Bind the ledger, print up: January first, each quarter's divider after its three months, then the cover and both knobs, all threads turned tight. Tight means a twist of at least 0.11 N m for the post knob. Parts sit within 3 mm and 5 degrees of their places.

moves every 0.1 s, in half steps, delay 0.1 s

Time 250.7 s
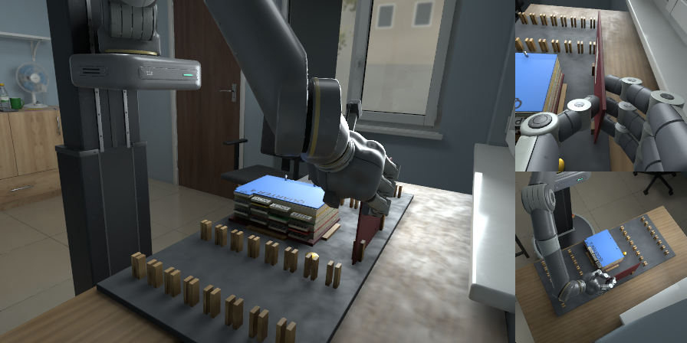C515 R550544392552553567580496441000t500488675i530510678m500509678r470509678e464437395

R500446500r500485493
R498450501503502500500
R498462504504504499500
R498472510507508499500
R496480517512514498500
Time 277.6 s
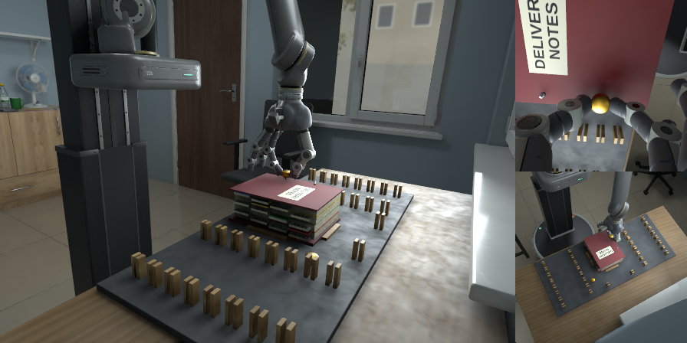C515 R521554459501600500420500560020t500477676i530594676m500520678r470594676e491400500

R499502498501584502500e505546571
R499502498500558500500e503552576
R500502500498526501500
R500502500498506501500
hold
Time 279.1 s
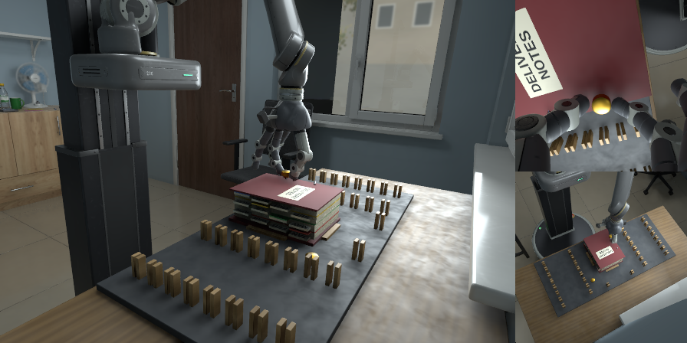C515 R521554459500600499425501566028t500473676i530595676m500524678r470595676e492406511

R500500500501386502500i500521488r500517490
R499498498500386500500i500515490r500514490
R499498498500386500500i500512490r500512491
R500500500500386500500
R500500500500386500500i500507494r500506496
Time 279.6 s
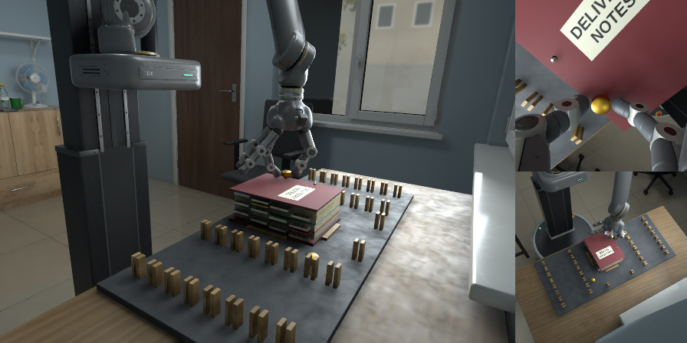C515 R521554459500600499407500462028t500473676i530618663m500524678r470621660e491398495

R500500500501386502500
R500500500501386502500
R500498500502386499500
R499498498502388499500r500501499
R499500498500388500500
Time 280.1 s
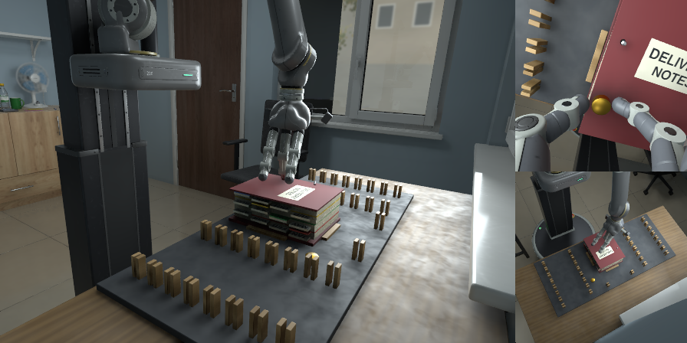C515 R521554459500600500493500400028t500473676i530624657m500524678r470623658e489393480

R500502500500386500500
R501500502501386502500
R500498500501388502500r500502498
R500498500500388500500
R500500500500386500500
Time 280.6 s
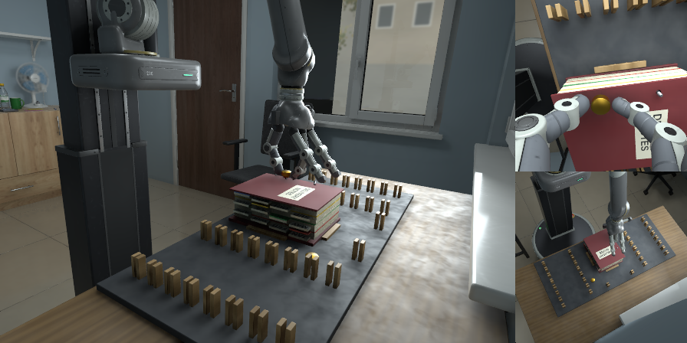C515 R521554459500600500580500440028t500473676i530625657m500524678r470623658e488393471

R499500498500386500500
R499500498500386500500
R500500500500388500500
R500500500500388500500
R500500500500388500500
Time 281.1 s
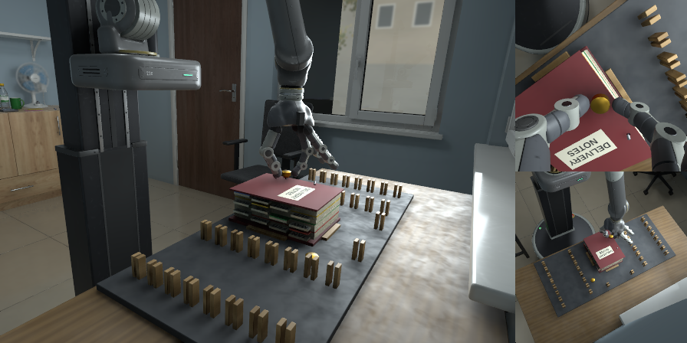C515 R522554459500600500589500545028t500473676i530625657m500524678r470623659e486392460

R499500498500386500500
R500500500500386500500
R500500500498388501500
R500500500498388501500e494508468
R498500501500386500500
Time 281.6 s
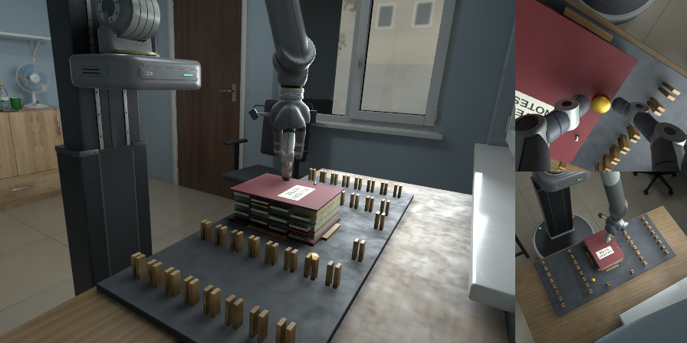C515 R522554459500600500501500600028t500473676i530625657m500524678r470623659e483394449

R500500500500386500500
R499500498500386500500
R499500498501388502500
R500502500501390502500
R500502500500394500500e487520453
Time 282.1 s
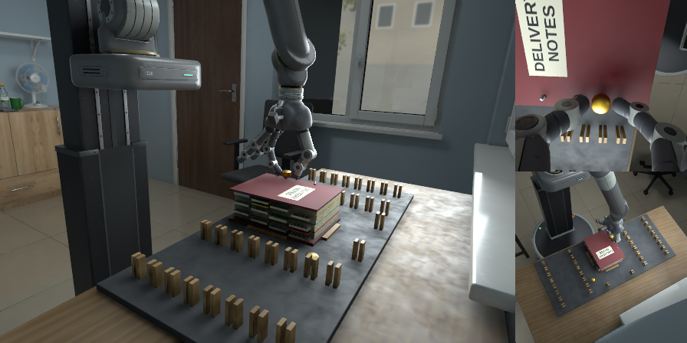C515 R521554459500600500411500545028t500473676i530625657m500524678r470623659e481397438

R498500501500396500500e478534427
R500498500500408500500e477536428
R502500496502426499500
R500500500502452499500
hold
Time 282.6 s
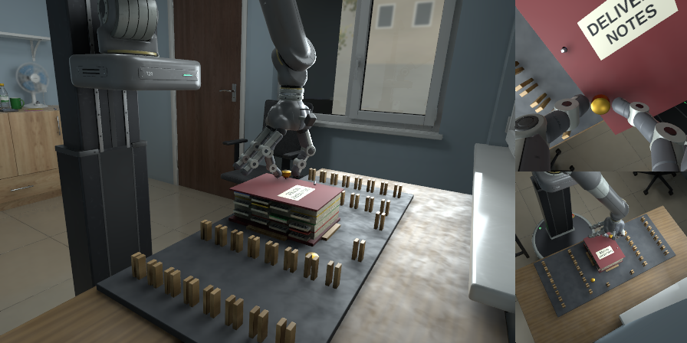C515 R521554458500600500412500453028t500473676i530625657m500524678r470623659e476404423

R500500500500498500500
hold
Rt500502500m500498500r500502498
R498500501t500506500m500494500
R498500501500504500500
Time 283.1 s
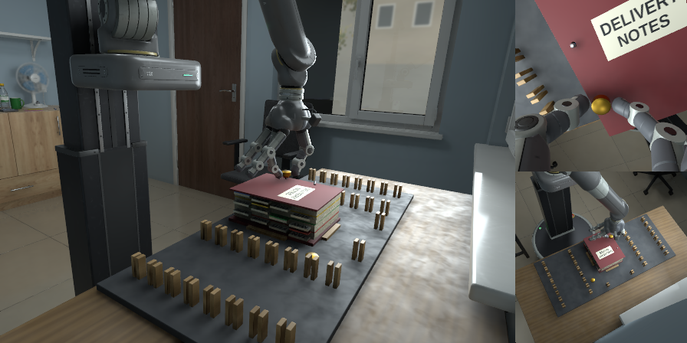C515 R521554459500600500414500449027t500474676i530625657m500524678r470622659e476404423

R498500501t500506500m500494500
R498500501500504500500t500502499m500496498
R498500501500506500500t500505498i500498502m500492497r500501499
R500500500500506500500t500507497i500494505m500487495r500496503
R500500500500522500500t500508497i500490508r500492506
